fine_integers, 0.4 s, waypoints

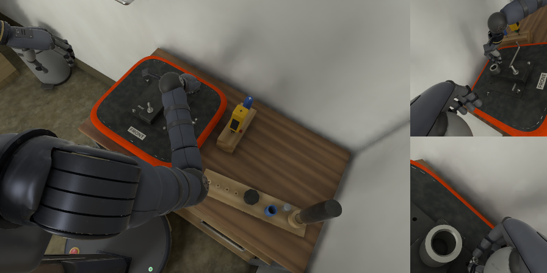R 562 -224 98, 0 0 -100, 97 -26 0, 1, tips 15 35 124, 16 58 125, 6 44 71, -10 41 63, -21 40 57. L 441 131 300, 6 -9 -99, -54 84 -10, 61, tips 15 -9 125, 21 -85 126, 4 -85 125, -12 -86 122, -27 -88 109. Base. Camera 22 -361 902, 43 3 -90, 19 -98 6
56188,-22399,9840,-24934,-19108,1,94,1484,3524,12399,1578,5846,12504,645,4388,7148,-959,4097,6343,-2148,3987,5722,44081,13144,29956,-8750,29800,-1538,6115,1462,-891,12467,2096,-8495,12570,411,-8518,12530,-1239,-8597,12163,-2720,-8775,10938,0,0,0

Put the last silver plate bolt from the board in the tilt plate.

56070,-22295,8400,-24935,-19102,-3,22,1495,3757,12425,1541,5742,12513,637,4364,7196,-962,4100,6338,-2125,3994,5714,44079,13185,30005,-8890,29789,-1493,6118,1471,-858,12467,2093,-8574,12573,406,-8440,12437,-1243,-8577,12162,-2716,-8758,10943,0,-1,5
